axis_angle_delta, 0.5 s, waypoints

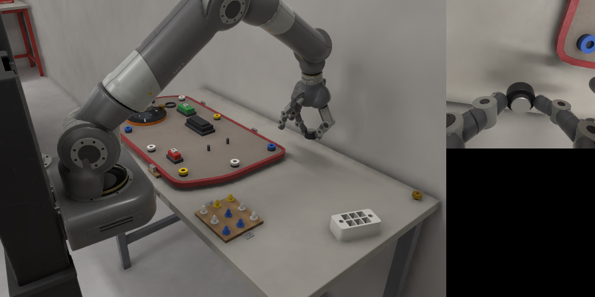R 733 51 975, 17 7 -98, -25 97 3, 33, tips 0 -29 176, 30 94 176, 0 27 178, -30 98 175. Base. Camera -54 -757 1516, 44 76 -48, 86 -51 -2

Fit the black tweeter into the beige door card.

position: -4.3 12.1 0.0; rotation: 0.33 0.48 0.81 0.3; gripper: 1.8; thumb: 0.0 1.4 -0.4; index: 0.0 0.0 0.0; middle: 0.0 -2.2 -0.7; ring: 0.0 -0.4 0.1
base: 0.0 0.0 0.0
